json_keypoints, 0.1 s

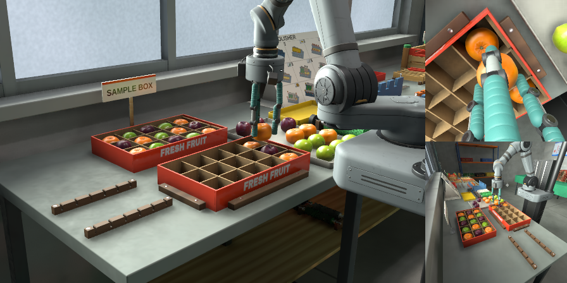R 466 16 95, 1 0 -100, 8 -100 0, 53. Base. Camera -337 1021 497, 66 -67 -33, -71 -71 1
{"arm": {"points": [464.9, 16.2, 215.4, 462.5, 52.2, 95.3, 468.5, -20.4, 95.5]}, "base": [0.0, 0.0, 0.000]}

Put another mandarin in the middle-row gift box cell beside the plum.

{"arm": {"points": [447.1, 52.8, 213.5, 443.3, 87.8, 93.5, 449.6, 17.6, 93.5]}, "base": [-0.1, 0.0, 0.000]}
